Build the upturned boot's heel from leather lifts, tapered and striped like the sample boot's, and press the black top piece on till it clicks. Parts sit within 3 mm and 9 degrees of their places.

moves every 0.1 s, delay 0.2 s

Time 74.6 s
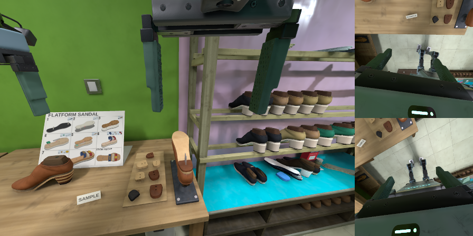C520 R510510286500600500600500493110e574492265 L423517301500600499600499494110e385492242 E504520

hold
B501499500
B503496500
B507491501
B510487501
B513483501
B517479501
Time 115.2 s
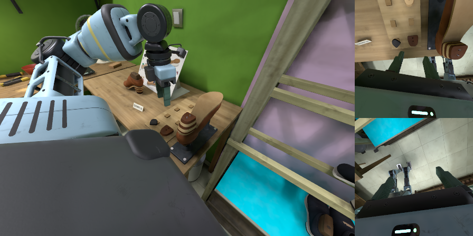C542 R594531204500600500559500419110e597513136 L482562343501600499540499408050e410535343 E555542

L483523516501515501500e490530493
L484525515501514501500e487524490
L484537514501515501500e487528487
L487547511500516500500e484526484
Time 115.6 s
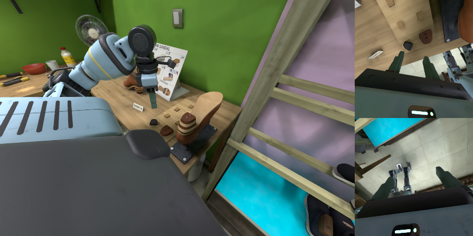C542 R594531204500600500559500419110e597513136 L473573351500600500516500401050e405551339 E555542

L493540506500510500500
L497525502501504501500
L500511501
hold
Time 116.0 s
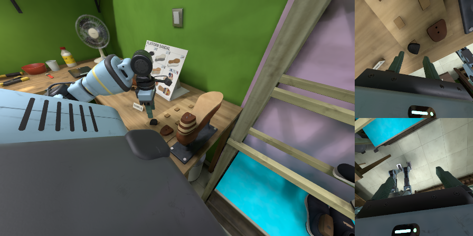C542 R594531204500600500559500419110e597512136 L469590354500600500500500400050e400559334 E555542

L500500500
hold
L500501500
L501506500
L501512500
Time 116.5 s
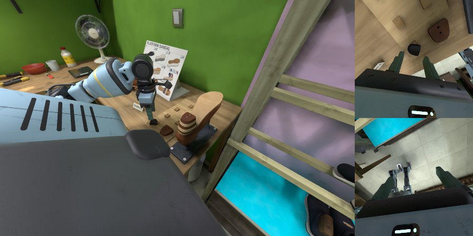C542 R594531204500600500559500419110e597512136 L469590354500600500500500400050e400559334 E555542

L500517500
L500519500
L500518500
L500514500
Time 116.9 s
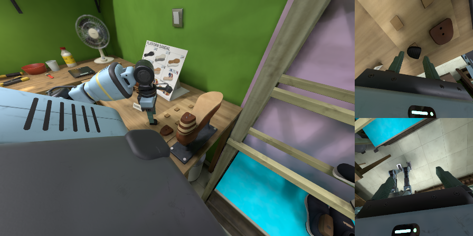C542 R594531204500600500559500419110e597512136 L470597354499600500500500400050e399561333 E555542

L500509500500500499500
L500505500
hold
hold
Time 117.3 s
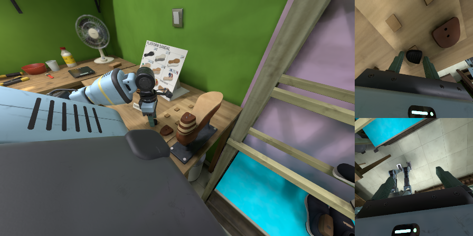C542 R594531204500600500559500419110e597512136 L470601354500600500500500400050e398562331 E555542

L500500500500500500475
hold
hold
hold
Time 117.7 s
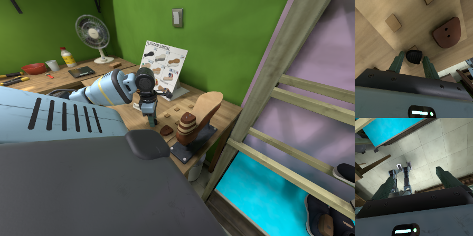C542 R594531204500600500559500419110e597512136 L470601354500600500500500400037e398563331 E555542

hold
hold
L500492500
L501482500500498500500
L502469499500489500500
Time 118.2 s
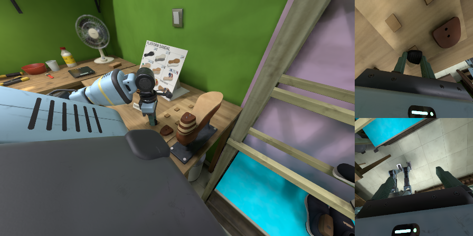C542 R594531204500600500559500419110e597512136 L470600354500600500500500400035e398562332 E555542

L503460498500478500500
L504460496500468500500
L505465494499462500500
L507469493499459500500
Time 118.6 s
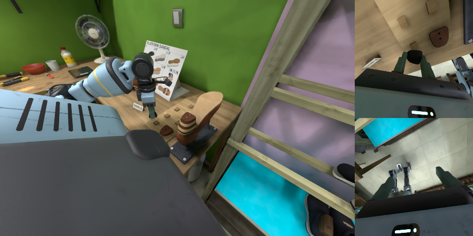C542 R594531204500600500559500419110e597512136 L471585353500600501530500405035e401557336 E555542

L510472492500458500500
L512473489500457500500
L513474487499457500500
L515477486499458499500
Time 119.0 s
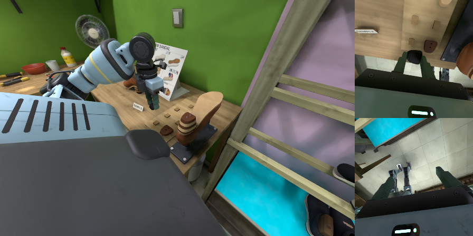C542 R594531204500600500559500419110e597512136 L475572349500600500581500441035e406547340 E555542

L518480484500458499500
L519483482500457500500
L520485481500457500500
L522488480500458499500
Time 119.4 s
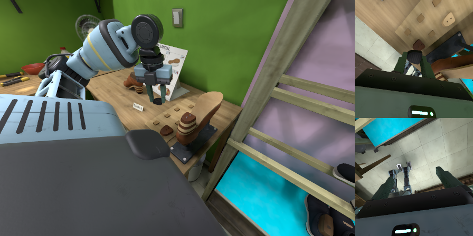C542 R594531204500600500559500419110e597512136 L484562342499600500600501509035e411535343 E555542

L523491479500458499500e518474504
L526493476499461499500
L528495474499466499500
L524497479500478500500
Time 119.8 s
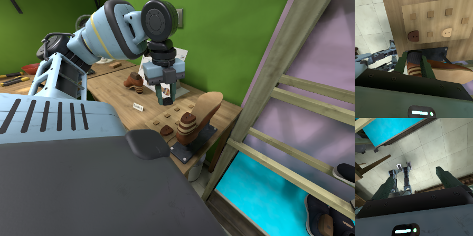C542 R594531204500600500559500419110e597513136 L493558333500600500581500559035e420522345 E555542

L516499485500491500500
L507500493
hold
L500500500
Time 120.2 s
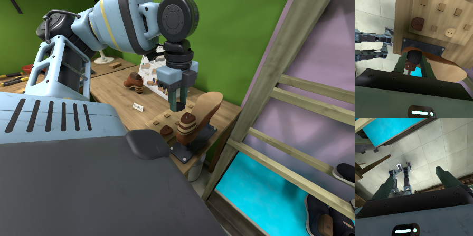C542 R594531204500600500559500419110e597513136 L500557327499600500567500574035e427513345 E555542

hold
L502500499
L506500495
L512500489
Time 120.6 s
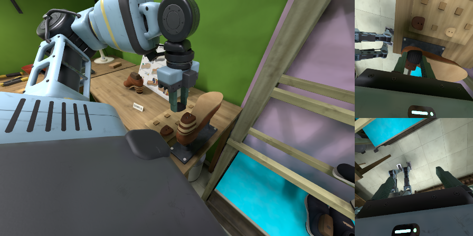C542 R594531204500600500559500419110e597513136 L501557326500600500568500574035e427513345 E555542

L515500486
L516501485500501499500
L511502489
L506503495
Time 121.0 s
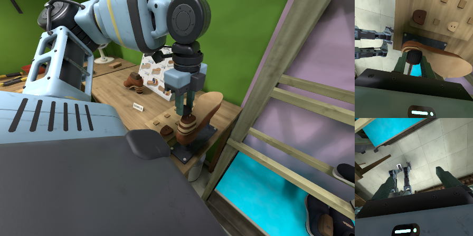C542 R594531204500600500559500419110e597513136 L507558320500600500568500573035e434507344 E555542

L502504499
L500504500
L500504500
L500505500e502504502
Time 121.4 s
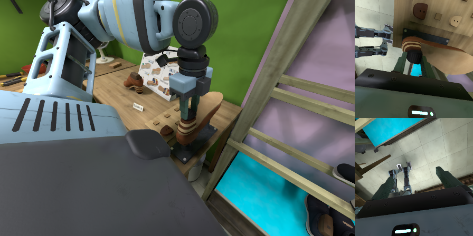C542 R594531204500600500559500419110e597513136 L508559320500600500568500573036e435506344 E555542

Le502504502
L501501500500500500500
hold
hold
